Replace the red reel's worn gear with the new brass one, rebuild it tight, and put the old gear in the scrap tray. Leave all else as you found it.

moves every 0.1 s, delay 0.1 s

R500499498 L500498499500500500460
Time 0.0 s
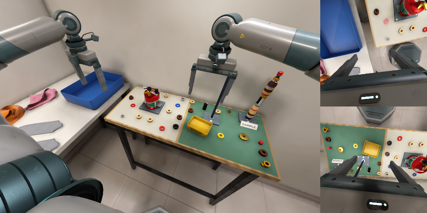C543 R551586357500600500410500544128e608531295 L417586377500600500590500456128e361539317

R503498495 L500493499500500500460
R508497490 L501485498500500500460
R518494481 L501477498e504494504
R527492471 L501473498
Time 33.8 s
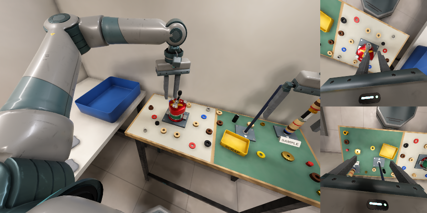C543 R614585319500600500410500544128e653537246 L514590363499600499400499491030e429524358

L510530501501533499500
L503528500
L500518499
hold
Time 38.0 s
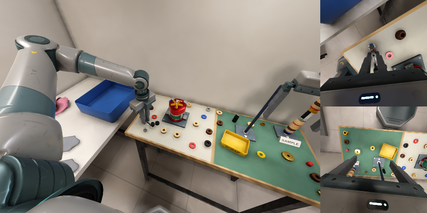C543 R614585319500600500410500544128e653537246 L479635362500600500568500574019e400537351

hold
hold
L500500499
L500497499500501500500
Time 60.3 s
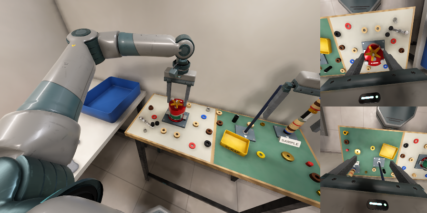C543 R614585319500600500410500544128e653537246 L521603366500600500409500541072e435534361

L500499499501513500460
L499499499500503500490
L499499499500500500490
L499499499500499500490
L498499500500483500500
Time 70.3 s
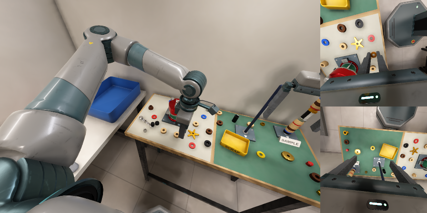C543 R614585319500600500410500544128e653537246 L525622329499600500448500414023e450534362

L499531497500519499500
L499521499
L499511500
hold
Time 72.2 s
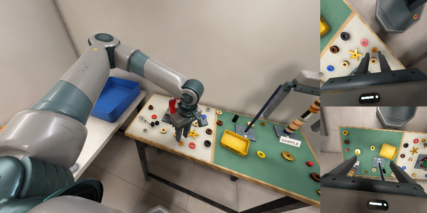C543 R614585319500600500410500544128e652537246 L524625332500600500414500449026e448537363

L493445546500533500500
L493445546500533500500
L493446545500533500500
L493449544501532500500
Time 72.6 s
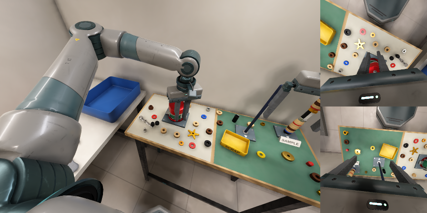C543 R614585319500600500410500544128e653537246 L523607347500600500401500484026e439528360

L494458539501530500500
L495470532501527500500e496494498
L496493522501524500500e499503501
L497514514501520500500e499511503
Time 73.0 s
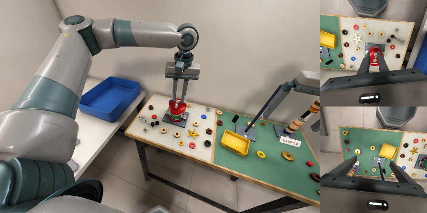C543 R614585319500600500410500544128e653537246 L521593361500600500402500519026e436525359

L498534506500514500500e501522506
L499541502e502524506
L500538500
L499528499
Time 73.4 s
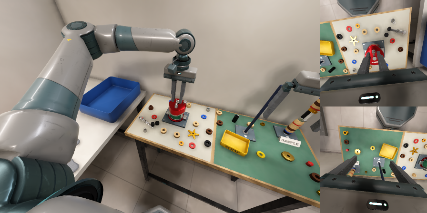C543 R614585319500600500410500544128e653537246 L520600364500600500407500537026e435530360

L499516499
hold
hold
hold
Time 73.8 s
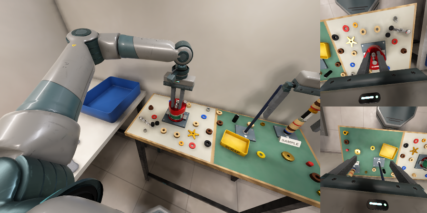C543 R614585319500600500410500544128e653537246 L520608364500600500407500537026e435534361

L500499499500500500474
hold
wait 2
L499497499
L499489499
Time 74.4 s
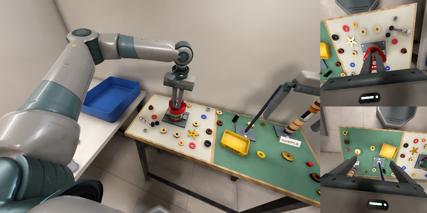C543 R614585319500600500410500544128e653537246 L520608364500600500407500537014e435534361

L499479499
L499468500
L499461499500498500500e503481496
L497460500500490500500e499476494
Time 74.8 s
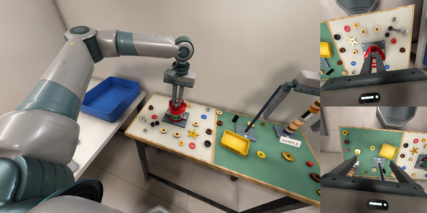C543 R614585319500600500410500544128e653537246 L520603364500600500407500537014e435532361

L493464501500480500500e496478494
L484482504500471500500
L474502507500465500500
L464523510500460500500
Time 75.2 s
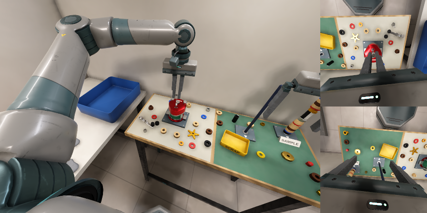C543 R614585319500600500410500544128e653537246 L518591365500600500402500520014e433525359

L456536512500457500500e462516496
L452544513500454500500
L450546514500453500500
L450546514500452500500
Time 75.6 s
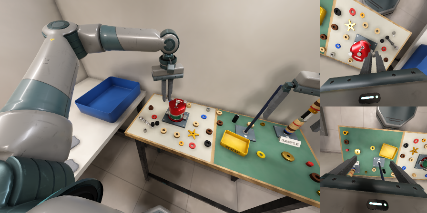C543 R614585319500600500410500544128e653537246 L505601369500600500404500472014e421529357

L450546514500451500500
L451546513500452501500e463524490
L455546512500454501500e468521490
L468544508500464501500
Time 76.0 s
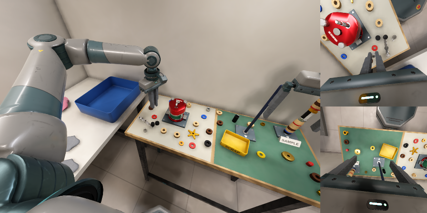C543 R614585319500600500410500544128e653537246 L489617374501600500434500425014e406538354

L482541504500475500500
L493532501501487500500
L499522500
hold
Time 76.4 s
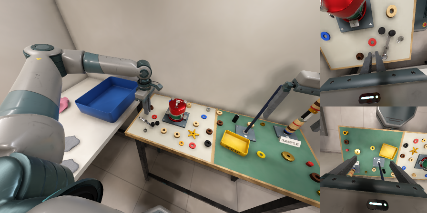C543 R614585319500600500410500544128e653537246 L480631376500600500464500407014e401544352

L500504499
L500500499500500500500
hold
hold
L500500499500500500512
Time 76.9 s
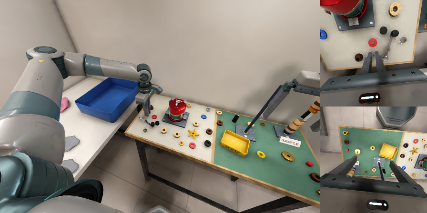C543 R614585319500600500410500544128e653537246 L480634376500600500465500406014e401546353

hold
hold
hold
L500492499500502500500
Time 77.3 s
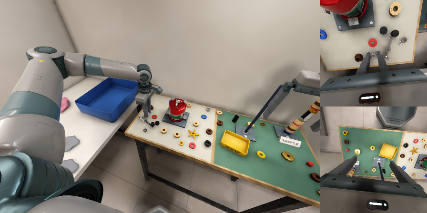C543 R614585319500600500410500544128e653537246 L480634376500600500465500406026e401546353

L500482499500505500500
L502468499500519500500
L506454500500540500500e503479499
L513447500500559500500e511477502
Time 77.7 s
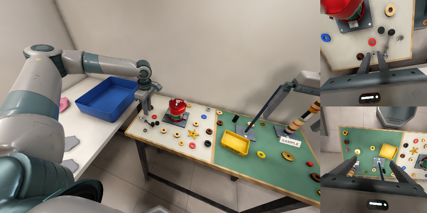C543 R614585319500600500410500544128e653537246 L481628376500600500454500411026e401544352

L521446501500570500500e519476505
L532451500500573501500e528479509
L542457501500574500500e540482513
L551462502500574500500e549485515
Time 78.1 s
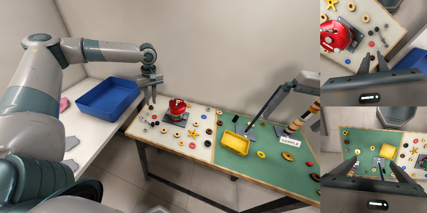C543 R614585319500600500410500544128e653537246 L488611377500600500405500469026e405536353

L556467502500574500500e555487515
L556472502501573500500e555490513
L553478501501569500500e552495511
L542492501500563500500e542503509
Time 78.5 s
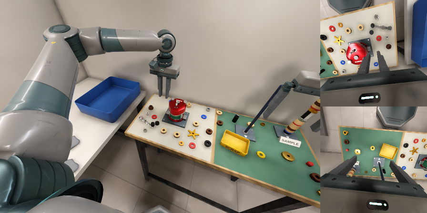C543 R614585319500600500410500544128e653537246 L506600378500600500414500551026e421531358

L528511500500556499500e529513508
L515524500500543499500
L505528500500526499500
L501520500
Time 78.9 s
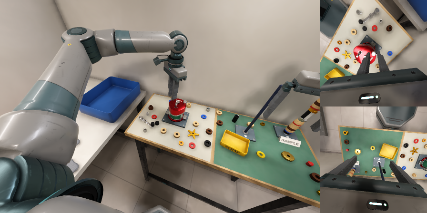C543 R614585319500600500410500544128e653537246 L516603378500600500460500591026e432533361

L500511499
hold
hold
hold
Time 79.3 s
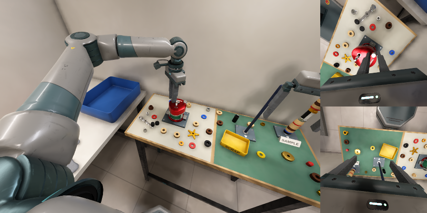C543 R614585319500600500410500544128e653537246 L516608378500600500465500594026e433537361

hold
L499499499500476500474
L498499499500453500500e501494499
L498499499500434500500
L499499499501428500500
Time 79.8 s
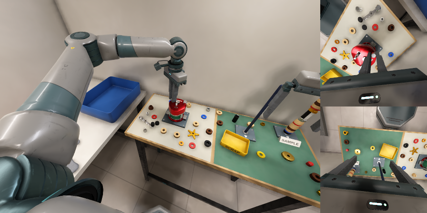C543 R614585319500600500410500544128e653537246 L516608378500600500446500584018e433536361

L499498500500427500500e502493499
L499498500500426500500
L499498500500427500500
L499498500500427500500e504492499
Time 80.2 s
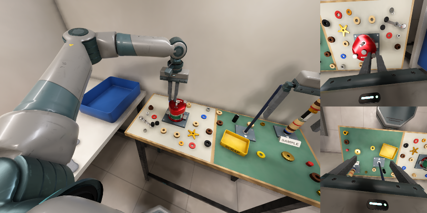C543 R614585319500600500410500544128e653537246 L516608378500600500401500517018e433533361

L499498500500427500500
L499498500500426500500
L499498500500426500500e504490498
L499498500500426500500
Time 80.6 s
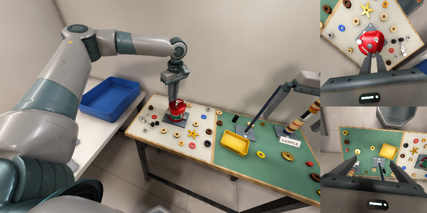C543 R614585319500600500410500544128e653537246 L516608378500600500422500437018e433531360

L499498499500427500500
L499498499500427500500e504491498
L499498499500427500500
L499498499500427500500e507489498
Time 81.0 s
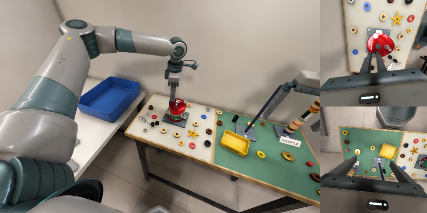C543 R614585319500600500410500544128e653537246 L516608378500600500496500400018e433528359

L499498499500427500500
L499498499500427500500e506487497
L499498499500426500500
L499498499500426500500
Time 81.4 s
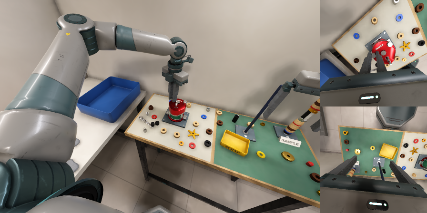C543 R614585319500600500410500544128e653537246 L516608378500600500572500431018e434524358

L499498499500426500500e506488497
L499498499500427500500
L499499499500427500500e507486496
L499498499500426500500
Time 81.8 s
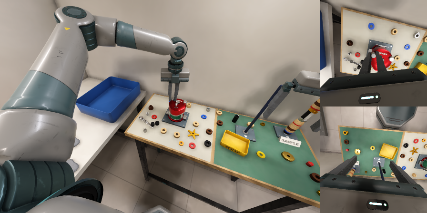C543 R614585319500600500410500544128e653537246 L516608378500600500600500509018e436519357

L499498499500424499500e508485495
L499498499500423499500
L499499499500426499500e509484494
L499499499500446500500
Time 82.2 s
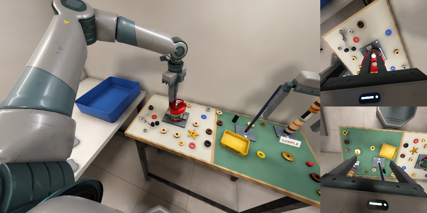C543 R614585319500600500410500544128e653537246 L516608378500600500557500582018e438514356

L499499499500472500510
L499499499500510500508
L499499499500542500500e493523509
L499499499500564500500
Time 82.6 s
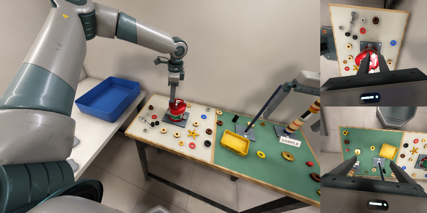C543 R614585319500600500410500544128e653537246 L516608378500600500518500598026e439511355

L499499500500572500500
L499499500500573500500e496519506
L499499499500573500500
L500499499500574500500
